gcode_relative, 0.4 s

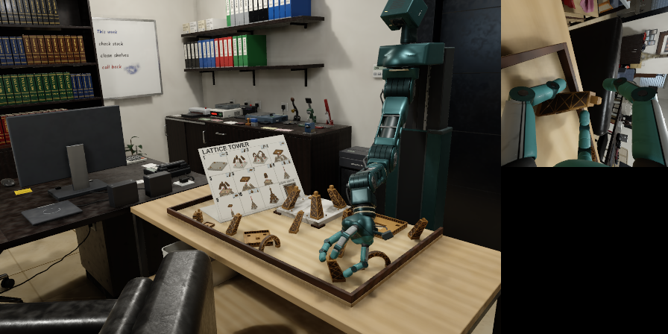R 766 200 80, 87 -4 -50, 35 -65 67, 67, tips 0 -42 152, 36 21 153, -36 21 153. Base. Camera 1526 736 594, -64 -72 -26, -74 67 -4

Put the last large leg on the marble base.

G91 G1 X-6.0 Y0.3 Z-11.1 A0.0 B0.0 C0.0 S66.9
